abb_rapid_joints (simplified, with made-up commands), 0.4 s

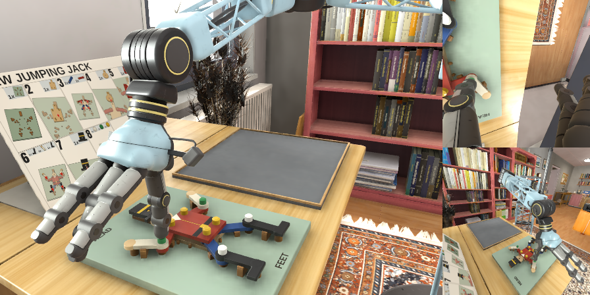R joints 31 83 69 74 -74 50 -9, 948 98 109, 27 28 -92, 63 67 39, 152, tips 0 -93 176, 30 124 157, 0 90 178, -30 124 157. Torso joints 662. Base. Camera 931 579 421, -25 -90 -35, -96 28 -1
MoveAbsJ [31.5,83.3,69.4,73.9,-73.9,49.7,-8.9], v10, fine, tool0;
g_MoveTo 152.3;
Set_thumb [0.0,-93.0,175.7];
Set_index [30.3,124.5,156.7];
Set_middle [0.0,90.2,178.2];
Set_ring [-30.3,124.4,157.0];
Set_torso [661.9];
Set_base [0.0,0.0,0.0];

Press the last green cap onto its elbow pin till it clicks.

MoveAbsJ [33.7,85.8,69.5,75.9,-75.7,43.4,-9.1], v30, fine, tool0;
g_MoveTo 152.2;
Set_thumb [0.0,-92.8,176.1];
Set_index [30.3,124.0,157.0];
Set_middle [0.0,89.8,178.5];
Set_ring [-30.3,124.2,157.0];
Set_torso [660.4];
Set_base [-0.1,0.0,0.0];
